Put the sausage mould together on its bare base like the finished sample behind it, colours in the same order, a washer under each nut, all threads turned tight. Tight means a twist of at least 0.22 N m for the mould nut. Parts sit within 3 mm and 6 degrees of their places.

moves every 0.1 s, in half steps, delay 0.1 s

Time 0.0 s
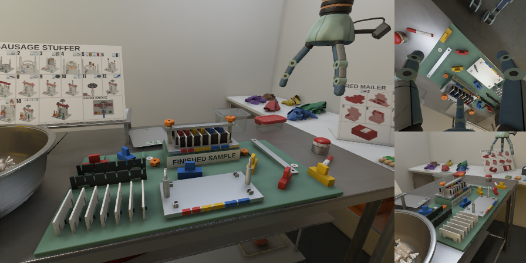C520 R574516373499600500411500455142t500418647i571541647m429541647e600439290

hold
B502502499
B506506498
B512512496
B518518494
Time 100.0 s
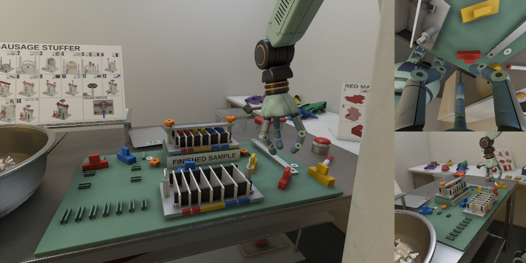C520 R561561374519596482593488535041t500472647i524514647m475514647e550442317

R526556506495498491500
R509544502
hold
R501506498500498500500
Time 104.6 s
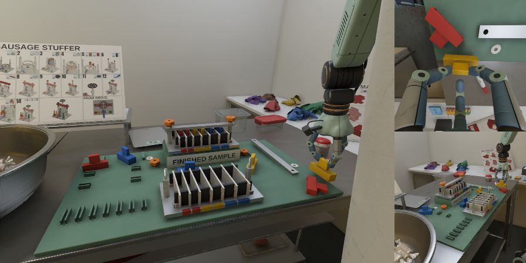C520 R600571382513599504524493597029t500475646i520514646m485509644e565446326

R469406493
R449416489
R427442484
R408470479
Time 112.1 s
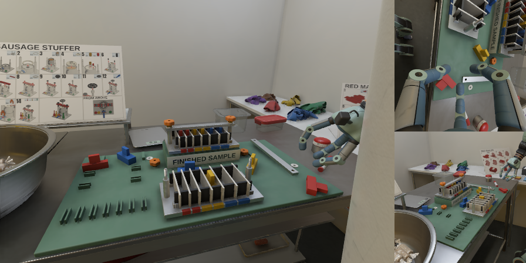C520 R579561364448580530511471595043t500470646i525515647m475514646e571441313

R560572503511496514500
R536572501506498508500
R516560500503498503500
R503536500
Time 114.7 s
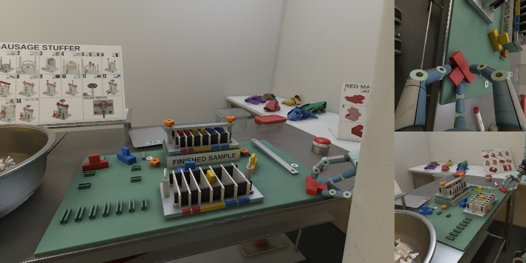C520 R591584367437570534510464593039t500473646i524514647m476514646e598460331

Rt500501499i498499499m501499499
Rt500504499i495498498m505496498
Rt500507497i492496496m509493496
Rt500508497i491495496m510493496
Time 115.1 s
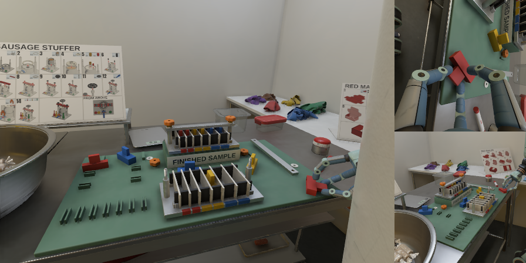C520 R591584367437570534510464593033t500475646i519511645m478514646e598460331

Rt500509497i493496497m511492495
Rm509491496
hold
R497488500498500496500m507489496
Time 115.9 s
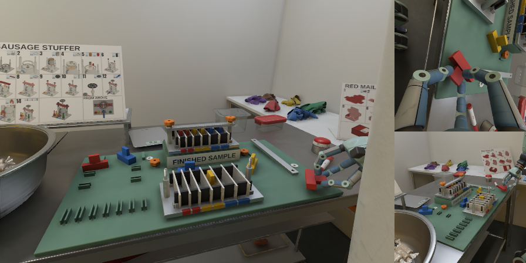C520 R588578368449581529503468595025t500476646i511506642m480514646e588452327

R450488513480494439500
R456490513480494445500
R462492515481496451500
R465494515484496453500m507488496
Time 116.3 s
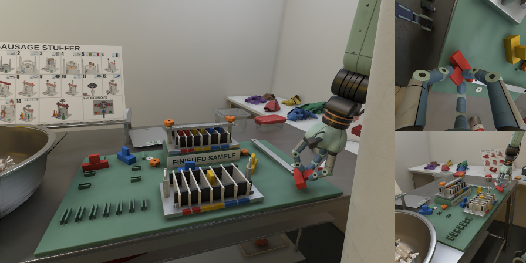C520 R578575371488599513488486598025t500476646i511506642m480514646e563442318

R466496513484496456500
R462496515481496454500
R458496517479496447500
R455498520476494441500
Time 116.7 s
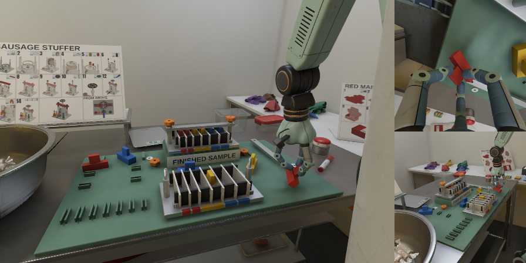C520 R569574373523597499482505598025t500476646i511506642m479514646e554443320

R452502520474494437500
R452508520476496441500
R463516514481498456500
R479518506487498474500
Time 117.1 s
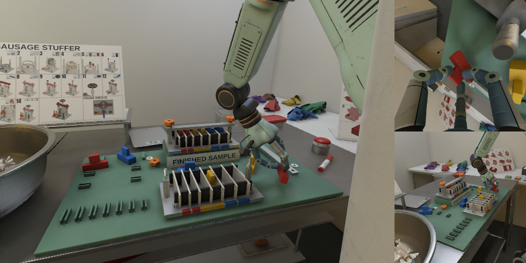C520 R560575377562577484486530594025t500476646i511506642m479514646e539454336

R493510502
R500502500500500497500
hold
hold
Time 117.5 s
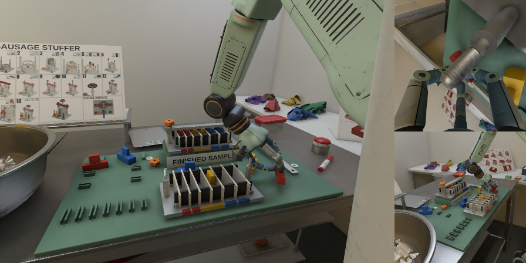C520 R558577377568571482489535593025t500476646i511506642m479514646e533460342

hold
R500502500
R501506498502502501500m507488495
R501508498
R503508500503502500500
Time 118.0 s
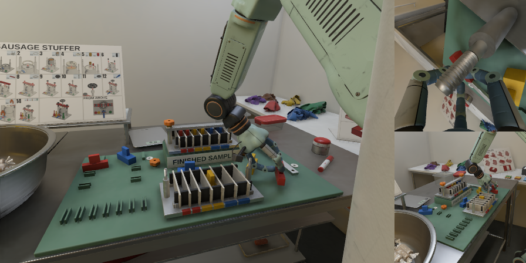C520 R559578377568571482489534593025t500476646i511506642m479513646e533460342

R503508500504502501500
R500508500
R500506500
R500506500
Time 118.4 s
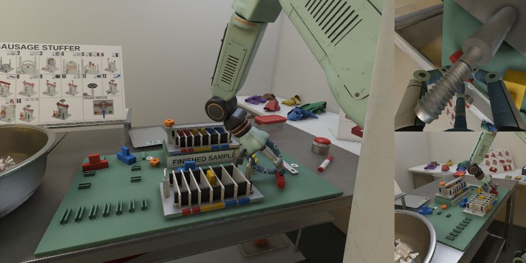C520 R559579377567572483490532594025t500476646i511506642m479513646e533461343

R500508500
R500508500
R500506500
R500504500
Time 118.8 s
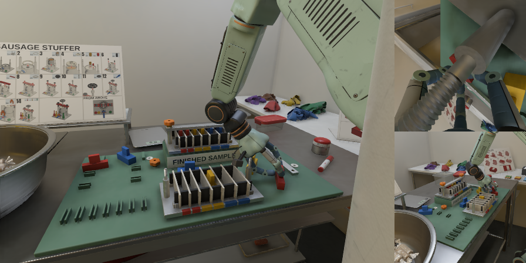C520 R559581377567572483490532594025t500476646i511506642m479513646e533462343

hold
R500500500
hold
R500500500
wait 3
Rt500504498m504494498
Rt500501500m500499500
Rt500498500i502501500m498501500
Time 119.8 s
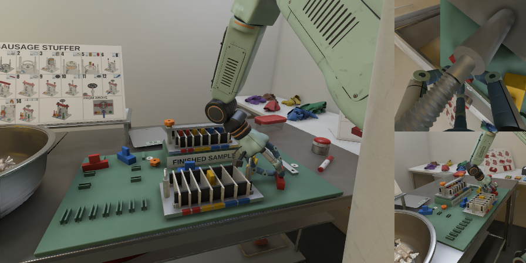C520 R559581377567572483490532594026t500476646i511506642m479513646e533462343

Rt500496500i504502500m497502500
Rm497501500
hold
Ri507504503m499500500
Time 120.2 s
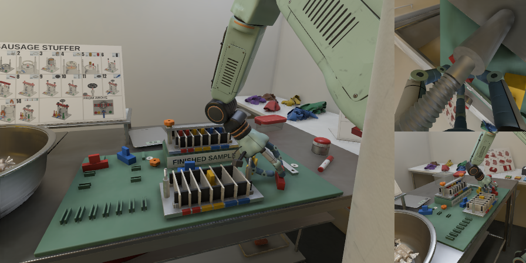C520 R559581377567572483490532594033t500472646i514508642m475515647e533462343

Ri509505504
R497498500t500499500i508505504
R493494502i506503502
R489488504
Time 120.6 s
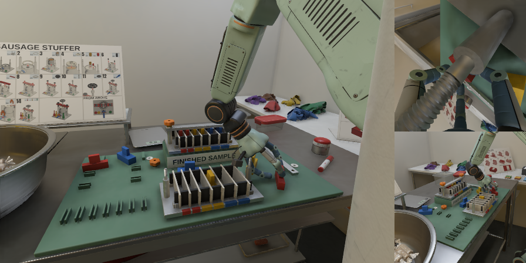C520 R559581377567572483490532594041t500471646i523513646m475515647e533462343

R485482503i502501500
R483474504500502503500
R487460510505502512500
R489456520510504526500
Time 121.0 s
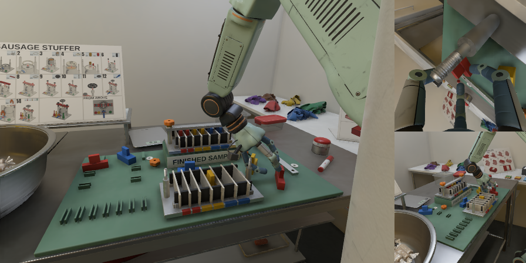C520 R555576378566573483490531594043t500470646i525514646m475515647e533460341

R485462531517508545500
R483474540521510556500
R480484543523510560500
R479494545522510562500
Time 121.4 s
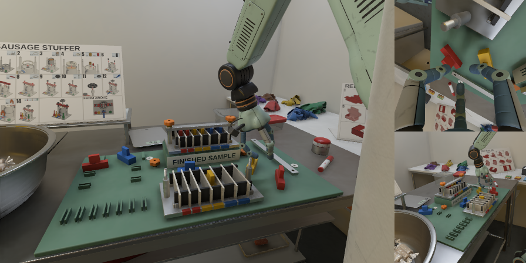C520 R551569386535593491488514598043t500470646i525514646m475515647e542450331

R479498542520510561500
R482504537517508552500
R487516528512506539500
R492518519508504525500
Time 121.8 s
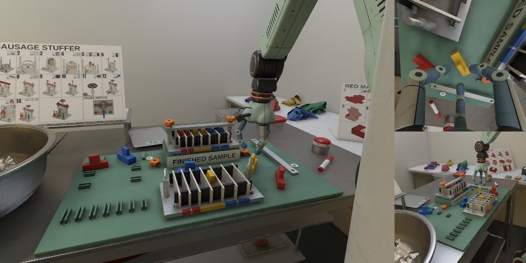C520 R546569395495600504492496600043t500470646i525514646m475515647e550447328

R496510507503502513500
hold
hold
hold
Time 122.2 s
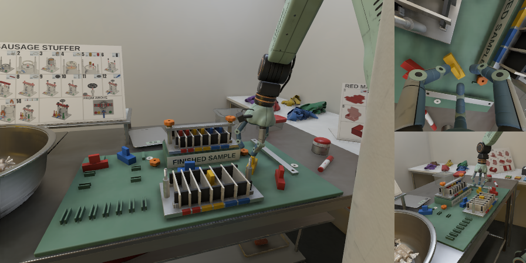C520 R545571397487599506494493600043t500470646i525514646m475515647e552448330

hold
R500514500t500502500i498499500m502498499
R499524502t500505499i494497499m507496498
R497528503t500501500i498499500m502498500
R497526503i501501501m498501501
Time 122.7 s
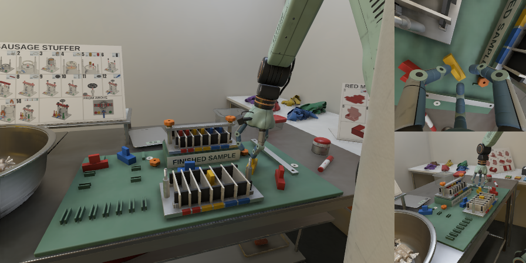C520 R545574397487599506494493600038t500472646i523513646m477514646e552449332

R497516500i503502501
R498506499m497501501
Rm499500500
hold
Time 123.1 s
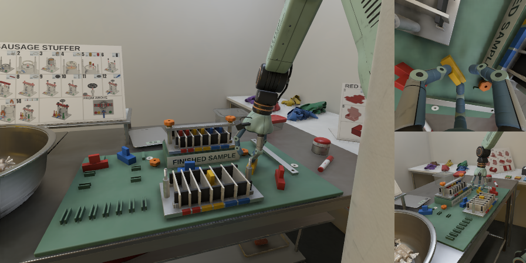C520 R544577398487599506494493600041t500472646i524514647m475514647e551451334

Rt500504500i496498500m504497500
hold
Rt500501500i498499499m502499499
Rt500503498i495497497m506497497
Rt500504498m506496497
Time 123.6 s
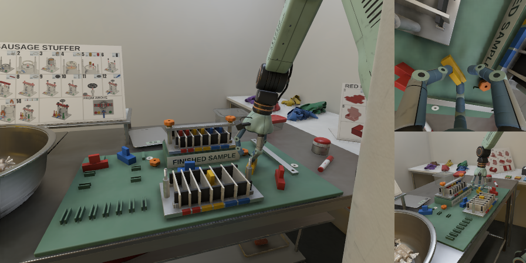C520 R544577397487599506494493600036t500474647i521512646m477513647e551451334

Rt500506498i495497498m506495497
hold
Ri498499500m504494498
R500496500
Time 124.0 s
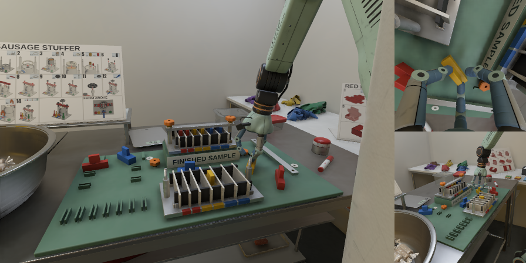C520 R544577397487599506494493600030t500475646i516510644m479514646e551451334

R498472499
R495446496501498498500
R481424485500492497500
R464414471498484499500
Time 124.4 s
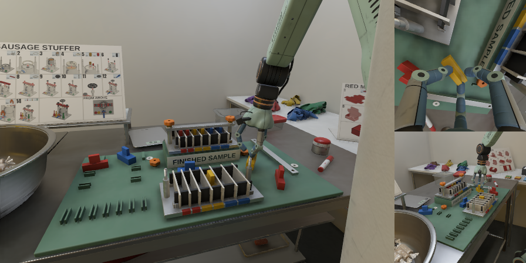C520 R544571397487599507494493600030t500475646i516509644m479514646e551448330

R442430450500474500500
R424458435500464500500
R415482427498460499500
R409496425497458500500m503493498
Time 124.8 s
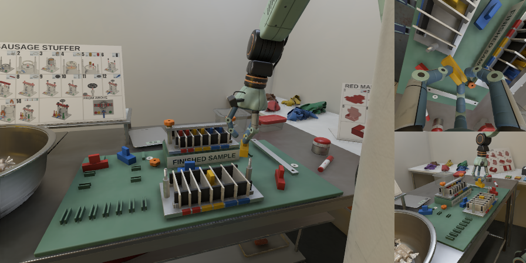C520 R532556387487599505475492596030t500475646i515509644m479514646e549441315

R407500424499458502500
R410502424499458502500
R415508427499460502500
R423516437499464502500
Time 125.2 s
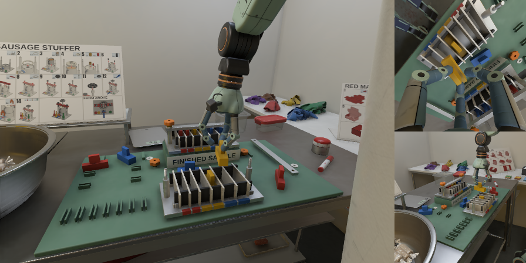C520 R511556370487599500446493584030t500475646i515509644m478513646e546438307

R446526456497476503500
R471532476497486503500
R486524491
hold
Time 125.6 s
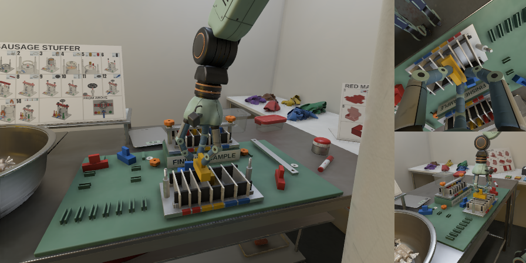C520 R499561360487599497431493572030t500475646i515509644m478513646e543439308

hold
R500500500502500501500
R500500500
hold
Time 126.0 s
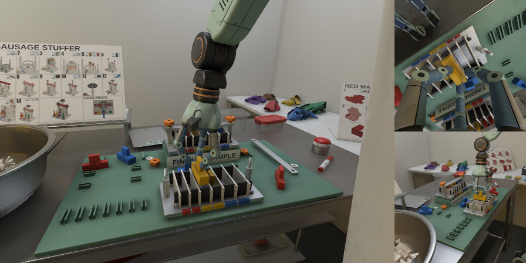C520 R498562359486599497430493571030t500475646i515509644m478513646e542439308

hold
R500502500
R502506501498502499500
R502508501496504499500
R502510501
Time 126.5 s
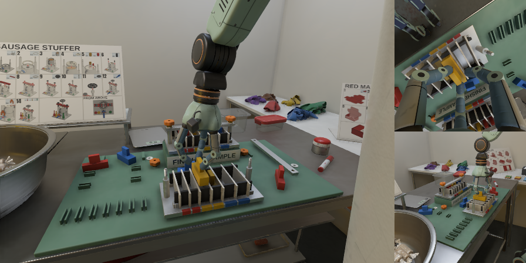C520 R499563359487599496431493572030t500475646i515509644m478513646e542440309

R502510501500500500500
R500510500
R500510500
R500510500
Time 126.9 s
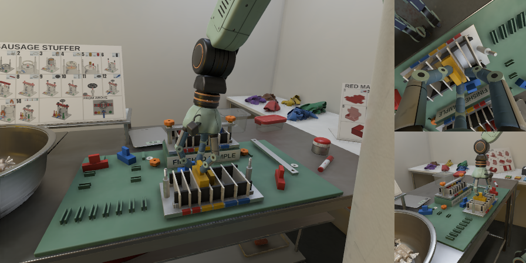C520 R499565359487599496431494572030t500475646i515509644m478513646e541440310

R500510500
R500510500
R500510500
R500512500
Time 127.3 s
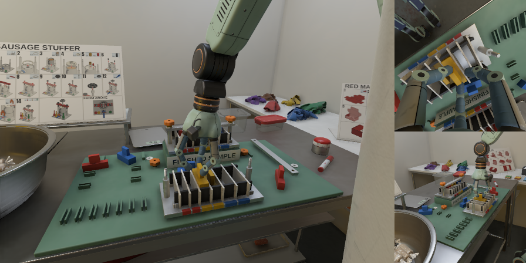C520 R499567360487599496431494573030t500475646i515509644m478513646e540441312

R500512500
R500510500
R500510500
R500510500
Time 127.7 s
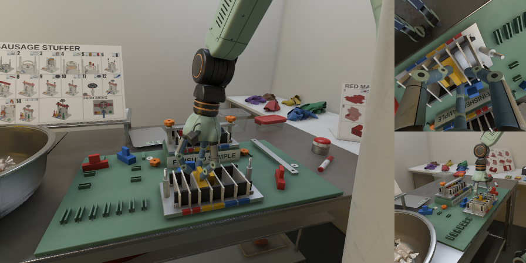C520 R499570360486599496431494572030t500475646i515509644m478513646e539442313

R500510500
R500510500
R500510500
R500510500
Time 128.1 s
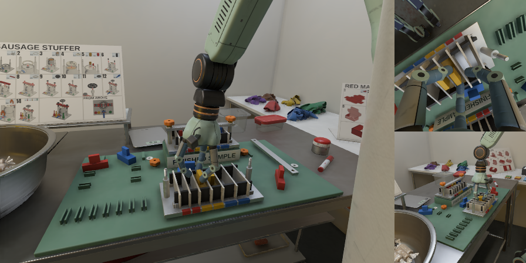C520 R499572360487599496431494572030t500475646i515509644m478513646e538443315

R500508500
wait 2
Rt500504499m502495499
Rt500501500m501498500
Rt500499500i501501500m499501500
Rt500498500i502501500m498501500
hold
